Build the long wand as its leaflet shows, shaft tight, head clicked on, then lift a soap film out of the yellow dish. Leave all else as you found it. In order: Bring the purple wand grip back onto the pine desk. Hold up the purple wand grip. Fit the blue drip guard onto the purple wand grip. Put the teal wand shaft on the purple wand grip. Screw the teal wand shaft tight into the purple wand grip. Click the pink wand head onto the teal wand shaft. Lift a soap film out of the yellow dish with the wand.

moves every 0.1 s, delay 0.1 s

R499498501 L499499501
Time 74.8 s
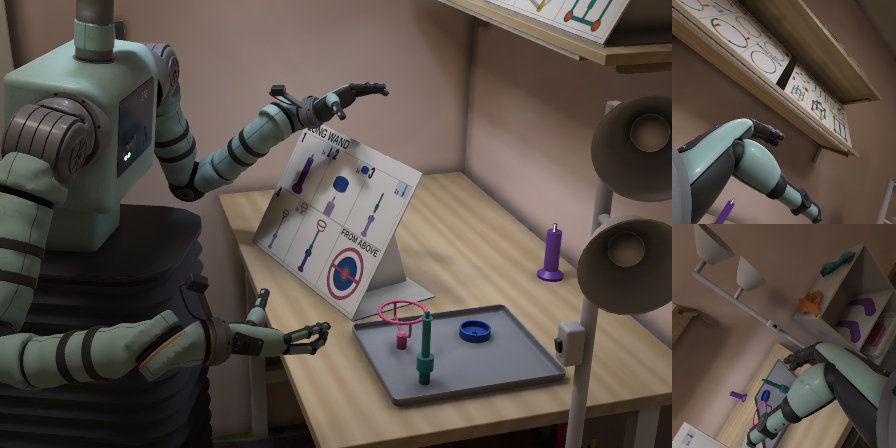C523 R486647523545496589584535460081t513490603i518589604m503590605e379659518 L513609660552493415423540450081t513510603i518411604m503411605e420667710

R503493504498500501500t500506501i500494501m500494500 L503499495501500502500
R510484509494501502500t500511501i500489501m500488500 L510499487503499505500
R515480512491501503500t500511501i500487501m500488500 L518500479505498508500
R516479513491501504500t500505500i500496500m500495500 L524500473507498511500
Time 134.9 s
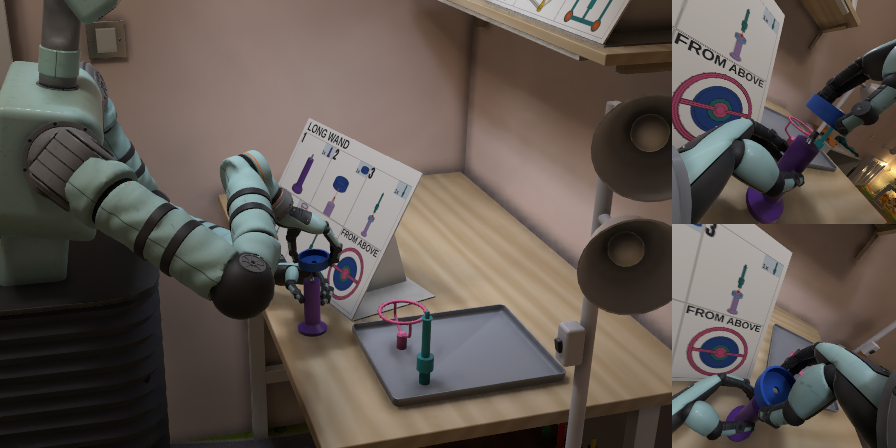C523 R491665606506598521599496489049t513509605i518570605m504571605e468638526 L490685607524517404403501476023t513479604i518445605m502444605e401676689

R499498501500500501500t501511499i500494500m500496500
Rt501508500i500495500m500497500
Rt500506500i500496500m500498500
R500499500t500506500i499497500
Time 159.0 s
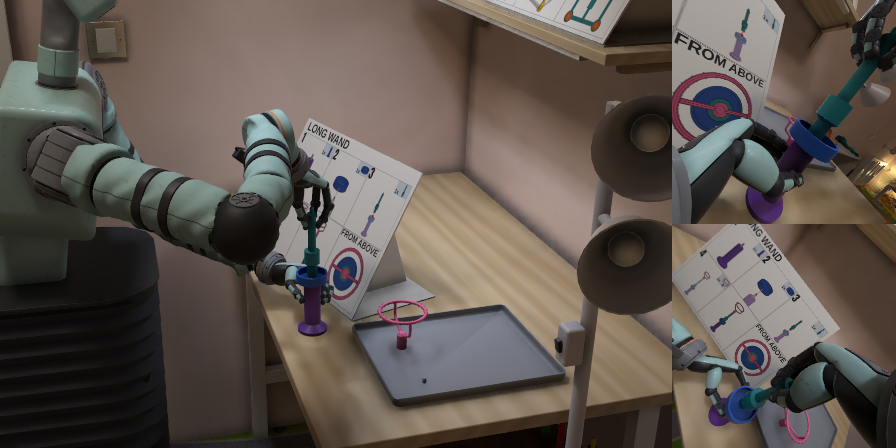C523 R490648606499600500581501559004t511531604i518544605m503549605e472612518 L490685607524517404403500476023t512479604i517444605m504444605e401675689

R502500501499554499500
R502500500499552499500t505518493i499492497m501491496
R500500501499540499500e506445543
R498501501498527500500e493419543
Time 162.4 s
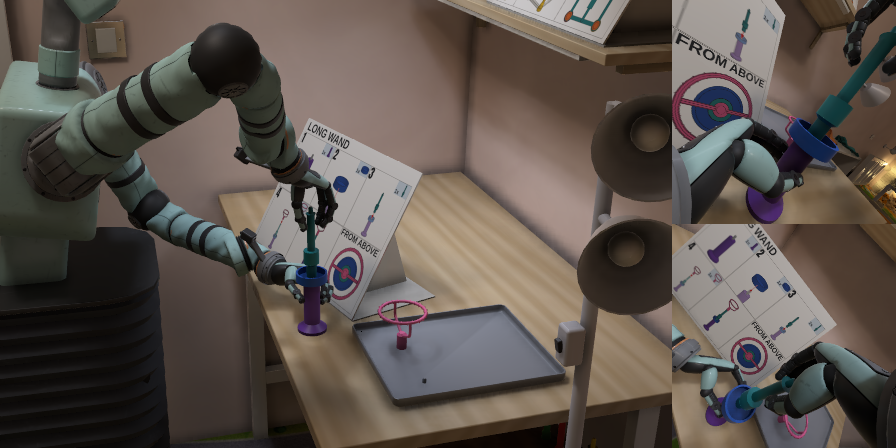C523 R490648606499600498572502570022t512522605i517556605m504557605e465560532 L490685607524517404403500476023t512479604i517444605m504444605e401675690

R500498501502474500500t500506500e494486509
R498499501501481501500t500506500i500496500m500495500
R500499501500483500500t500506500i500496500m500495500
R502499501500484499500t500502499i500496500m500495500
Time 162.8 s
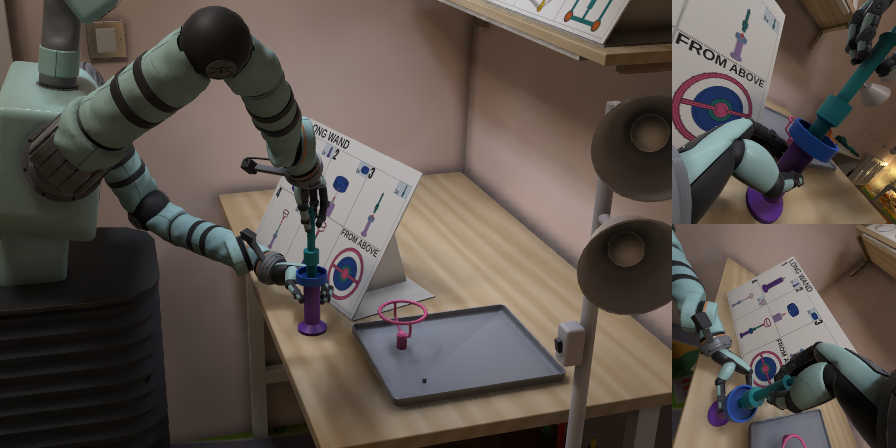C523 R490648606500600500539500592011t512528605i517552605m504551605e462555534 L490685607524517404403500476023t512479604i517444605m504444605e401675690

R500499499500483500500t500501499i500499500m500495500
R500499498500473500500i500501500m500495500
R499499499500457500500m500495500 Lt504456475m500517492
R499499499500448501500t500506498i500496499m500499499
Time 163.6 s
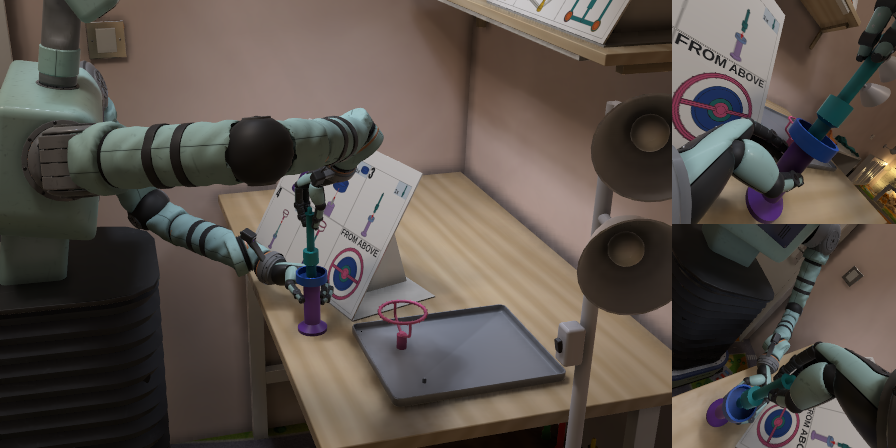C523 R490648606500600500428500570004t513531604i517551606m503543604e475589527 L490685607524517404403500476023t512479604i517445605m503444605e401675689

R499499500499519500500i500487495
R498499498499546500500
R498499498500554499500
R499499499499554499500
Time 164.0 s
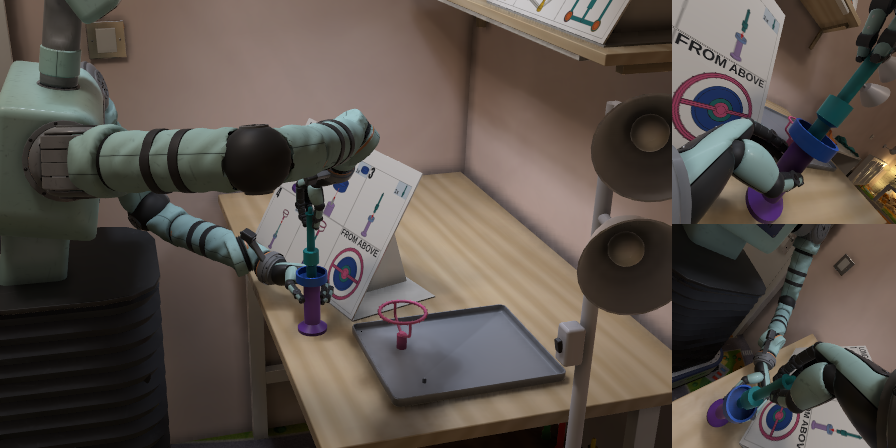C523 R490648606500600500453500588003t510531604i518550605m503543603e474591524 L490685607524517404403500476023t512479604i517444605m503444605e401675689

R500499500500552499500
R499499501501549499500
R498499500501545500500t506516494m500499500e492472503
R498499500500542500500
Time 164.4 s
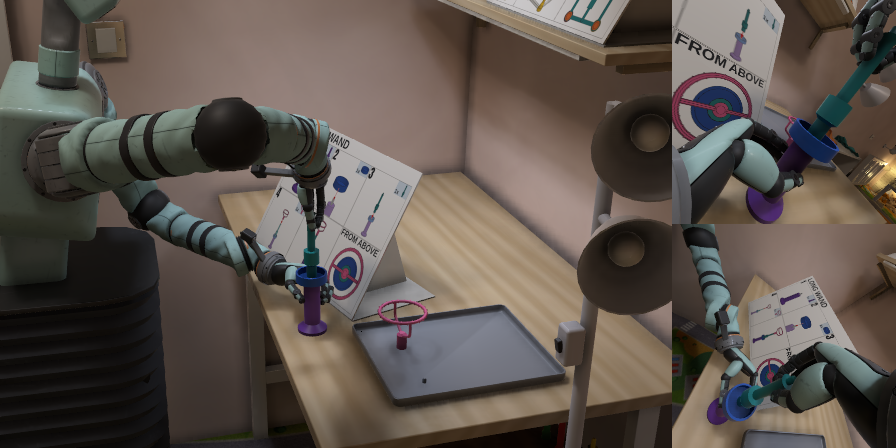C523 R490648606500600499528501596003t510532604i519550605m503543603e468580517 L490685607523517404403500476023t512479604i517444605m503444605e401675690

R499499501500544500500
R500499501500549499500
R500499501500552498500t507516494i498487495
R500498502500554498500e513482548
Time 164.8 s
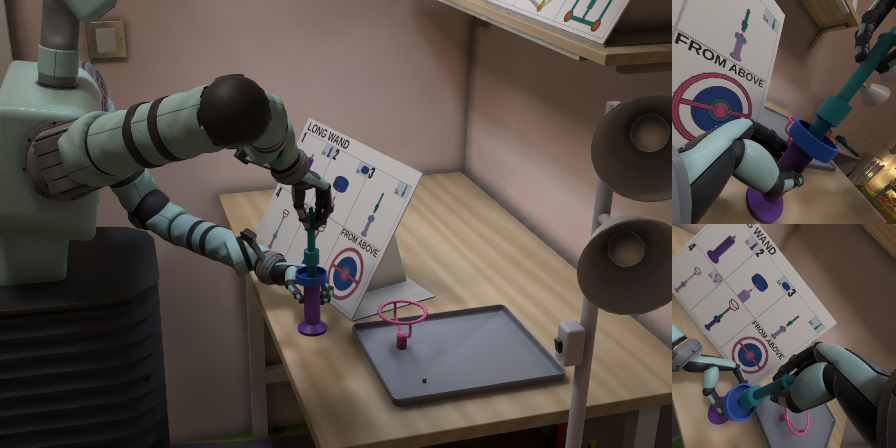C523 R490648605498600500584502554003t510532604i519551605m503543604e469575522 L490685607523517404403500476023t512479604i517444605m503444605e401675690

R500499502500555499500
R500499501499554499500t507515495i499488496e501470565
R499498500498537499500t503507498i500495498
R499498500498515499500t499500500i501500500m500501500
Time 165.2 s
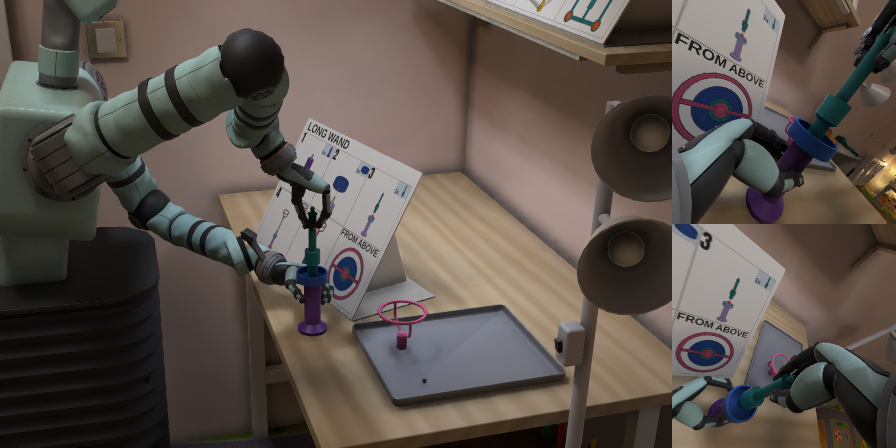C523 R490648606499600501598501479003t511531604i518551605m503543604e472565545 L490685607523517404403500476023t512479604i517444605m503444605e401675690

R500499499499504499500t500499500i500501500
Rt500499500i500502500m500502500
Rt501498500i499502500m500503500
Rt501497500i500504500m500505501
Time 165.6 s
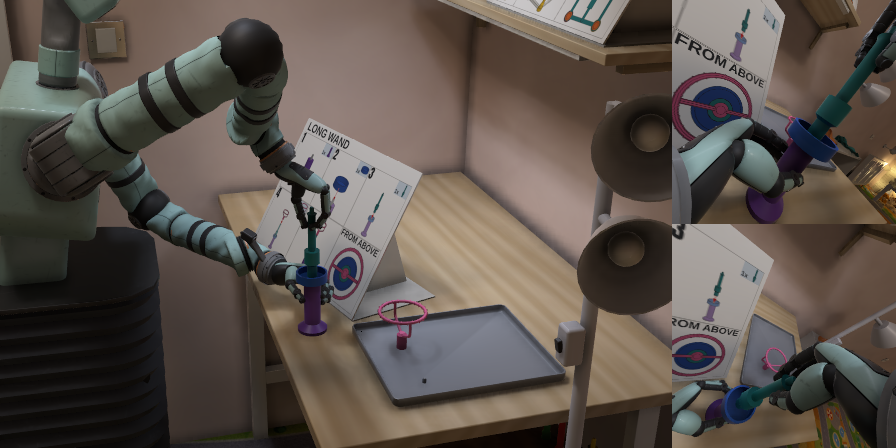C523 R490648606500600500596500472007t509528604i518553605m503544604e471562551 L490685607523517404403500476023t512479604i517444605m503444605e401675690

Rt502493500i500506500m500513501
Rt503493500i500503500m500511501
Rt503495500m500507501
Rt501499500i500499500
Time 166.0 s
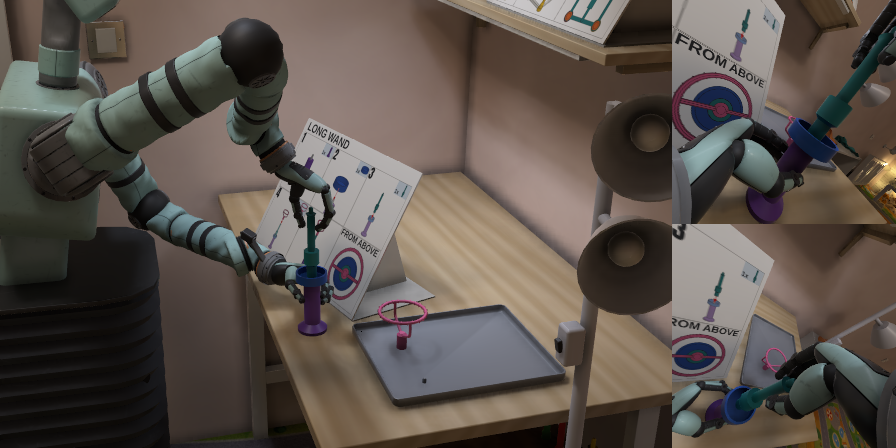C523 R490648606500600500596500472022t512522605i518557605m503556605e471562551 L490685607524517404403500476023t512479604i517444605m503444605e401675689

hold
Rt500501500
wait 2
R500499500500477501500
R500499500500454501500
R500499498501447500500
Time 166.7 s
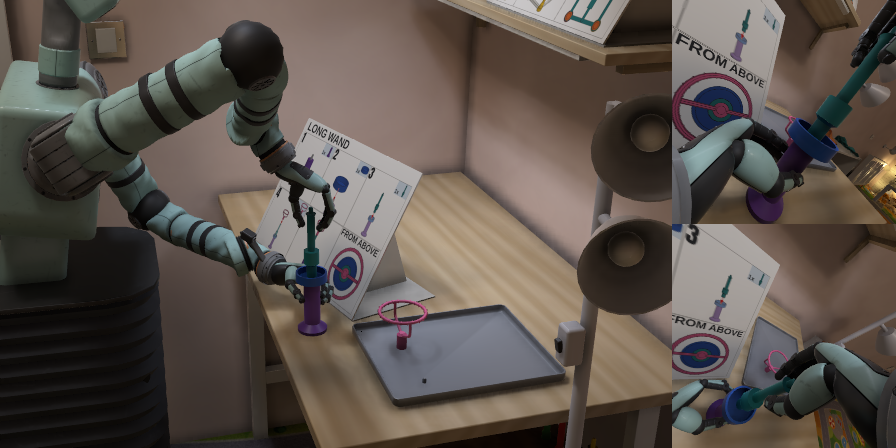C523 R490648606500600500599500486022t513522604i518556605m503557605e472564547 L490685607523517404403500476023t512479604i517444605m503444605e401675689

R499499498501446500500
R499499499501446500500e487516455
R499499499501447500500t500502500i500497500m500497500
R500499499501452500500t500505500i500495500m500495500
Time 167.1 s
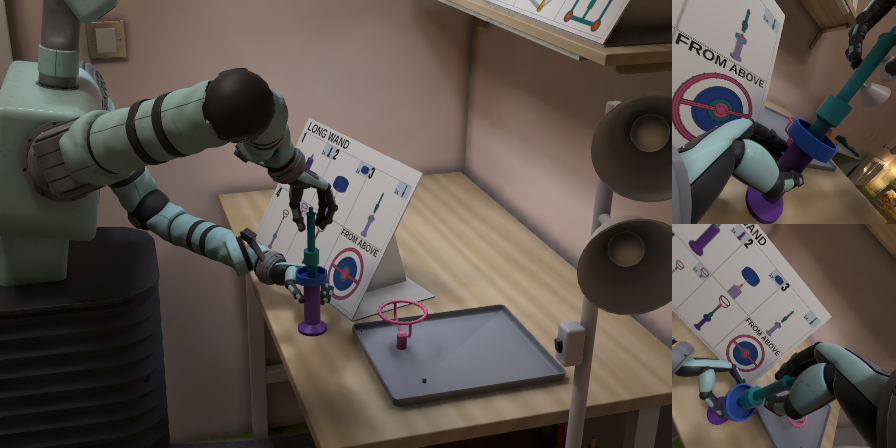C523 R490648606499600499578501563022t513522604i518556605m503557605e469574524 L490685607524517404403500476023t512479604i517444605m503444605e401675690

R501499500501457500500i500494500m500494500
R502498501501458500500t500505500i500494500m500494500e505526492
R501498501501453501500t500505500i500499500m500494500
R500499499501448501500m500494500
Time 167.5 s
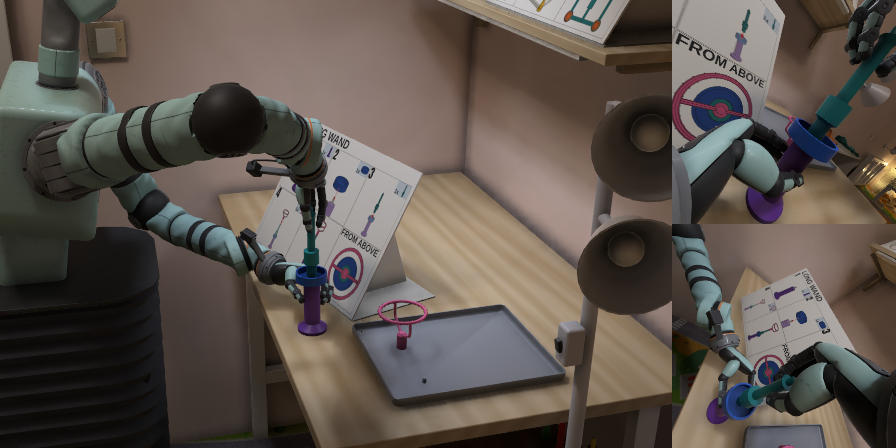C523 R490648606501600499520501598012t513527605i518552606m503550606e468579518 L490685607524517404403500476023t512479604i517444605m503444605e401675690

R499499500501446501500m500494500
R498499501501445501500i500495498m500499499
R498499501500445501500t501508497i499490497m501499498
R499499501500459501500t501515495i499487496m501498498
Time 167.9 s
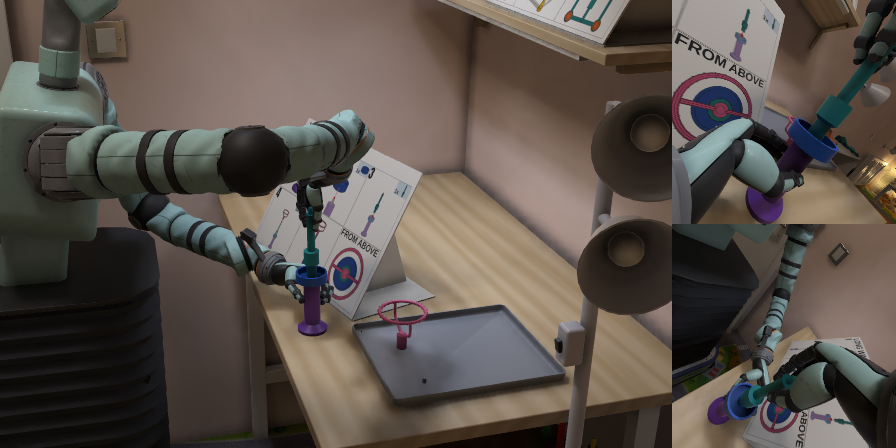C523 R491648606501600500442501582007t513529605i518553606m503544606e475592524 L490685607524517404403500476023t512479604i517445605m503444605e401676690

R499498501500501501500t501517493i499486495m501497498
R498498500499538500500t500513495i499488496m500498499e488491474
R498499498499552500500t501513495
R499499499500554500500t503515494m500496498
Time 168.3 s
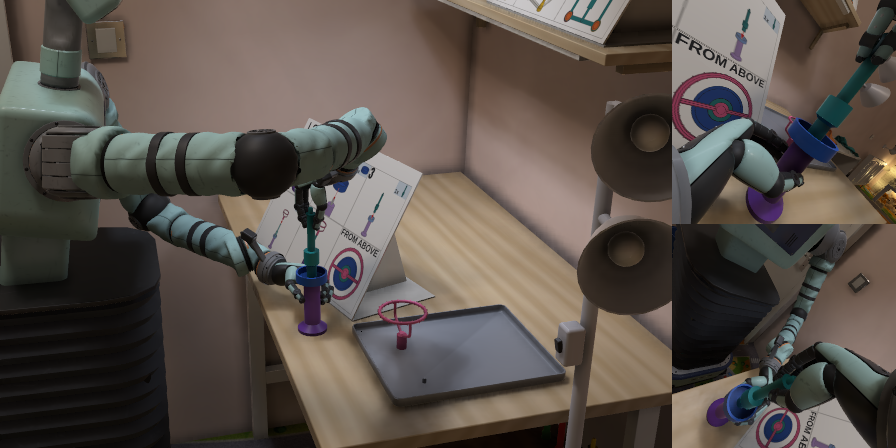C523 R490648606500600499437501578005t512530604i518550605m504545605e475593525 L490685607523517404403500476023t512479604i517444605m503444605e401676689

R500499500500554499500t504517494i499488496e483473481 Le501500500
R500499500500552499500t505517494
R499498501501547499500
R499499501501543500500
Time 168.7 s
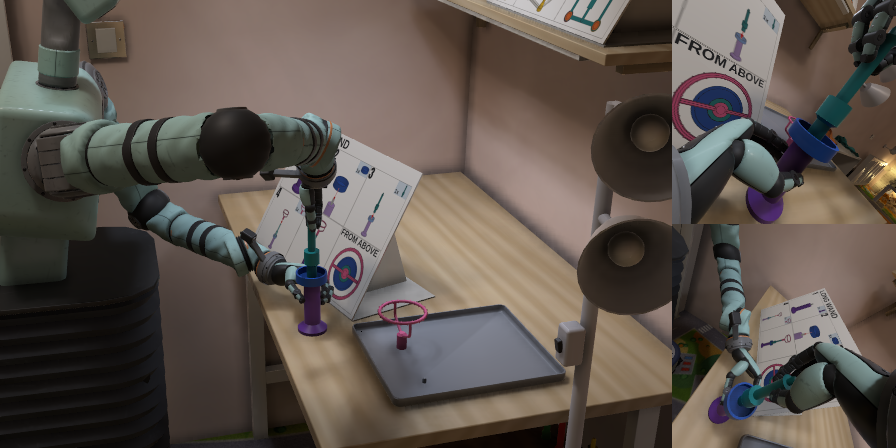C523 R490648606500600498514502599004t511531604i518550606m503545604e468582517 L490685607524517404403500476023t512479604i517444605m503444605e401675690

R499499500501544500500
R500498501501548499500
R500498502500552499500
R500498501500554499500e514485545
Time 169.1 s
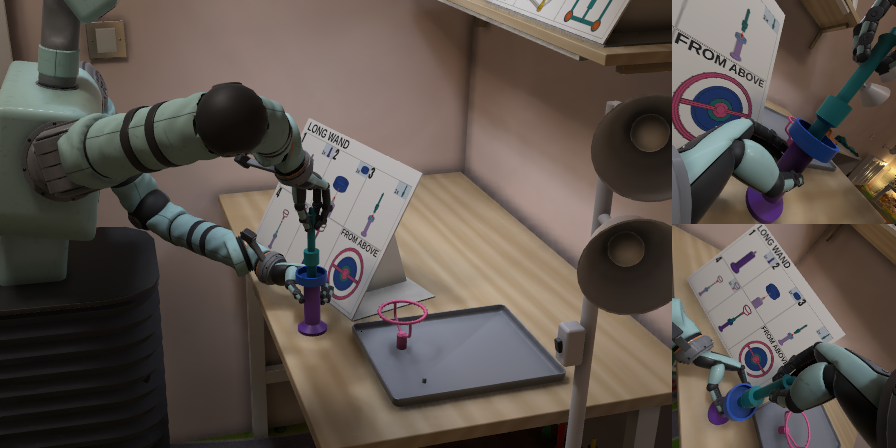C523 R490648606499600500574501567004t511531604i519550606m503545604e469576521 L490685607523517404403500476023t512479604i517444605m503444605e401675690

R500499501499554499500
R500499501499554499500e504470564
R499498501499544499500t503510497i499493498m500498500
R499498500498523499500t500501500i500499500m500499500
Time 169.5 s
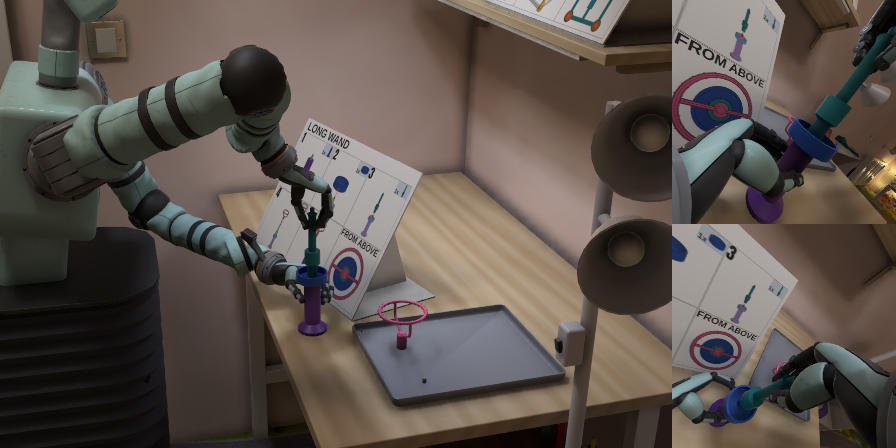C523 R490648606499600501600501491004t511530604i518550606m503545604e473567543 L490685607524517404403500476023t512479604i517444605m503444605e401675690

Rt500499500i500501500m500501500
Rt501499500i500502500m500502500
Rt501499500i500503500m500503500
Rt501499500i500503500m500503500
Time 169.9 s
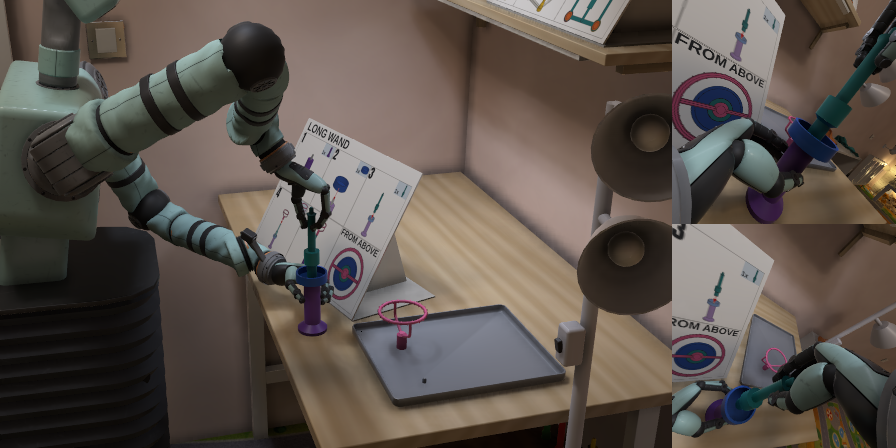C523 R490648606501600500596499472009t510527605i519551606m503546605e472563551 L490685607523517404403500476023t512479604i517444605m503444605e401675690

Rt501494499i500506500m500509500
Rt502494499
Ri499503499
Rt501499500m500503500
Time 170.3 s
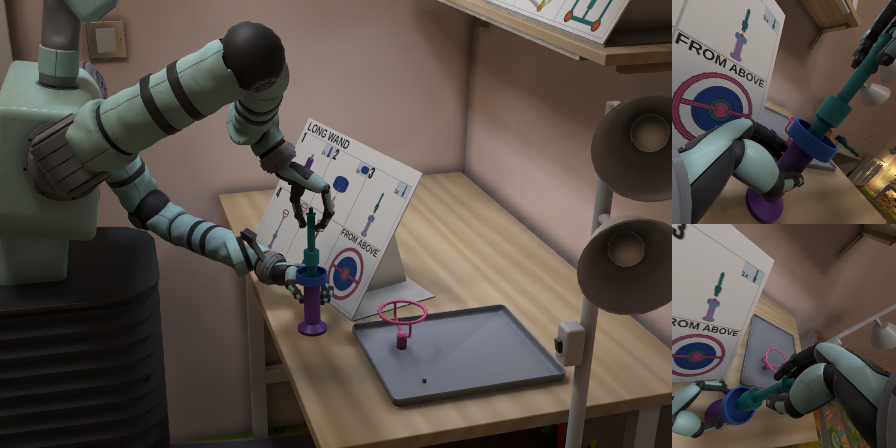C523 R490648606500600500596499472020t512523604i519556606m503554605e472563551 L490685607523517404403500476023t512479604i517444605m503444605e401675690

hold
hold
R500499500500477501500
R500499500500454501500
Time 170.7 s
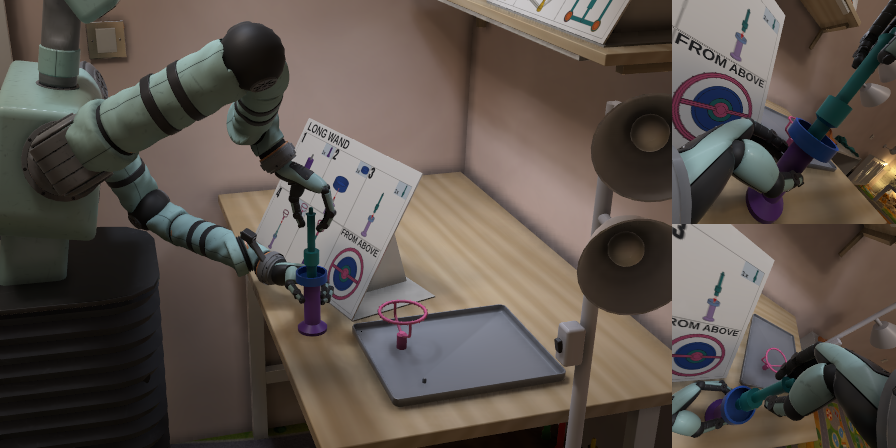C523 R490648606500600500597500477023t512522604i518557605m503557605e472563551 L490685607523517404403500476023t512479604i517444605m503444605e401675690

R499499498501446500500
R499499498501445500500e490523444
R500500499501446500500
R499499500501448501500t500502500i500499500m500498500
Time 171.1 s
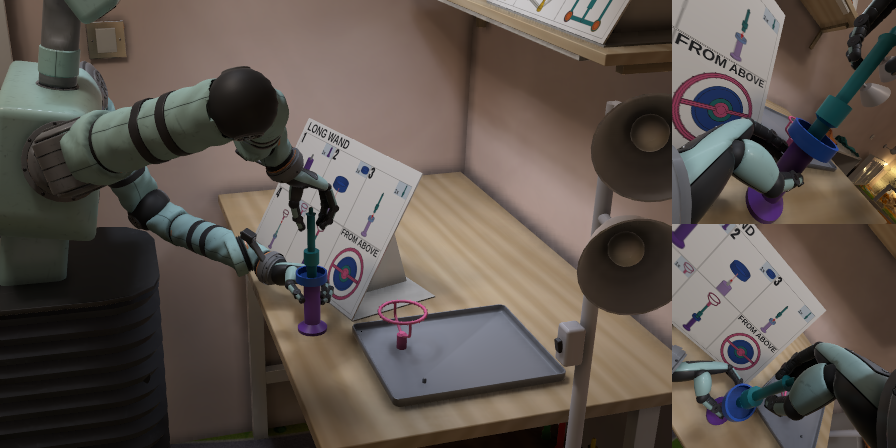C523 R490648606499600499584501555023t512522604i518557605m503557605e471573527 L490685607524517404403500476023t512479604i517444605m503444605e401675690

R500499500501452501500t500505500i500497500m500496500
R501499500501457500500m500496500
R501498500501458500500t500504500i500497500m500495500e504523493
R500498501501453500500t500504500i500496500m500495500e510538497
